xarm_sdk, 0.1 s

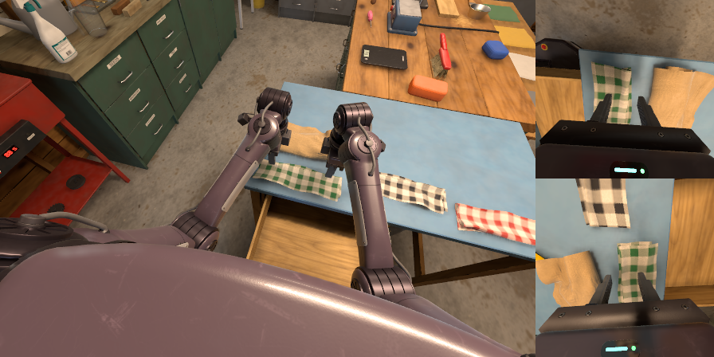R 540 -67 955, 5 0 -100, -100 1 -5, 46. L 542 114 954, 5 0 -100, 100 0 5, 46. Base. Camera 121 19 1516, 50 14 -86, 27 -96 0
right.set_servo_cartesian([539.6, -67.0, 955.1, -177.1, -0.2, -90.3])
right.set_gripper_position(357)
left.set_servo_cartesian([541.5, 113.9, 954.0, 176.9, 0.1, 89.9])
left.set_gripper_position(354)
base.move(0.0, 0.0, 0.0)

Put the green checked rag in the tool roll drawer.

right.set_servo_cartesian([522.2, -61.1, 939.1, -179.0, -0.2, -90.3])
left.set_servo_cartesian([524.7, 107.5, 938.2, 178.9, 0.1, 89.9])
base.move(-0.1, 0.1, 0.0)
